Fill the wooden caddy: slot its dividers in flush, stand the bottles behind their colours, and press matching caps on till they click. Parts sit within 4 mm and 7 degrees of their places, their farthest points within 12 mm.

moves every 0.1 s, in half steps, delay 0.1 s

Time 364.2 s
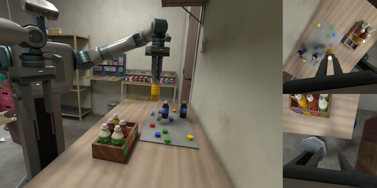C514 R412556371500600500478500402060e362486303 L521529438501600500416501446019e497465520

L402488389e495470399
L402488389e492470396
L401490392e489474393
L403494391e484476390
L410506400e485484394
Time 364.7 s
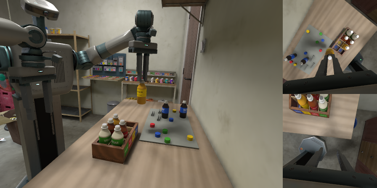C514 R412556371500600500478500402060e362486303 L500527413501600500416501446019e495457496

L421522411e486494402
L444532437
L467538466
L486530488
L496520499
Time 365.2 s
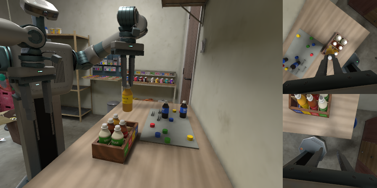C514 R412557371500600500478500402060e362486303 L487533399501600500416501446019e494457483

hold
L499504502
hold
hold
hold
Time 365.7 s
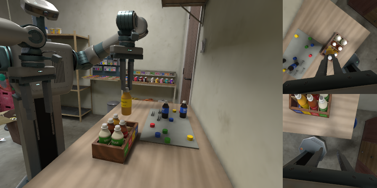C514 R412556371500600500478500402060e361486303 L487535399500600500416500446019e494457483

hold
hold
hold
L499498504
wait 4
L501514502
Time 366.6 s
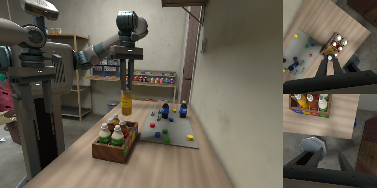C514 R412556371500600500478500402060e361486303 L487535399500600500416500446019e494458483

L500534500
L500566500
L498588501
L499594502
L499586502e517542487
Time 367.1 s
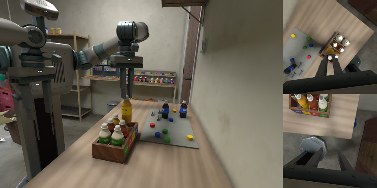C514 R412557371500600500478500402060e361486303 L487548399500600500416500446019e497464482

L499580502e514540485
L497578503e514540483
L498570501e512538484
L499558502e509530487
L499540502
